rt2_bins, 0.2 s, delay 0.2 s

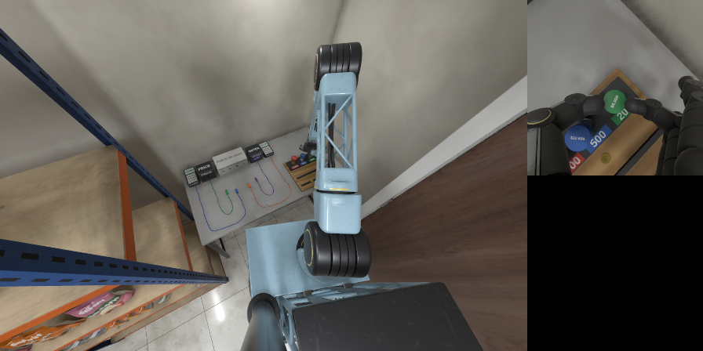R 727 -245 877, 41 -26 -87, -48 -87 3, 26, tips 0 -26 158, 30 99 175, 0 23 160, -30 102 174. Base. Camera 8 193 1827, 52 -7 -85, -14 -99 0

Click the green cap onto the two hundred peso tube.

0 128 128 125 128 128 128 236 128 128 128 128 128 128 128 128 128 128 128 128 128 128 128
